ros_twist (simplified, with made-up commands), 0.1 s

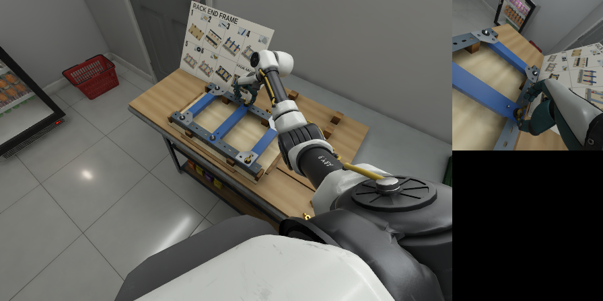R 599 -385 100, 0 -1 -100, 89 46 0, 45, tips 15 16 124, 23 76 125, 7 77 125, -10 40 66, -22 39 59. Base. Head -26 57. Camera 56 -36 709, 48 -23 -84, -44 -90 0

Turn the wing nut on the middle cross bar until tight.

twist: {linear: {x: -0.007, y: 0.021, z: 0.000}, angular: {x: 0.00, y: 0.00, z: 0.00}}
gripper: {position: 0.045}
thumb: {thumb_x: 0.004, thumb_y: 0.010, thumb_z: -0.002}
index: {index_x: 0.000, index_y: 0.000, index_z: 0.000}
middle: {middle_x: 0.000, middle_y: 0.000, middle_z: 0.000}
ring: {ring_x: 0.000, ring_y: 0.000, ring_z: 0.000}
little: {little_x: 0.000, little_y: 0.000, little_z: 0.000}
cmd_vel: {linear: {x: 0.000, y: 0.000}, angular: {z: 0.00}}
head: {pan: 0.00, tilt: 0.00}
